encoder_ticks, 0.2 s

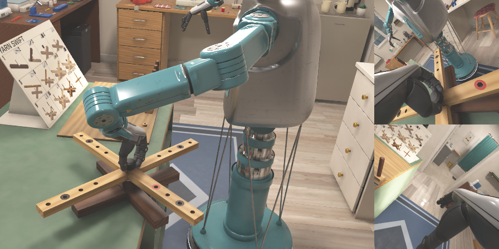R joints 46 124 -49 138 80 -34 37, 349 -419 1016, 0 0 -100, 100 0 0, 96, tips 15 -12 123, 21 106 124, 4 106 125. L joints 96 84 -109 62 129 -96 -129, 325 569 899, -1 -1 -100, 22 98 -1, 23, tips 1 -27 122, 24 -58 123, 7 -72 126. Torso joints 288. Base. Camera 75 1348 1436, 14 -88 -46, -98 -19 8
2567,3457,1487,3621,2962,1663,2471,96,15,-12,123,21,106,124,4,106,125,3142,2998,812,2749,3520,961,577,23,1,-27,122,24,-58,123,7,-72,126,288,0,0,2048

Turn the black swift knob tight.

2567,3456,1486,3621,2961,1663,2471,96,15,-12,123,21,106,124,4,106,125,3141,2992,815,2753,3520,965,587,37,7,-19,123,25,-70,124,7,-78,125,288,0,0,2048
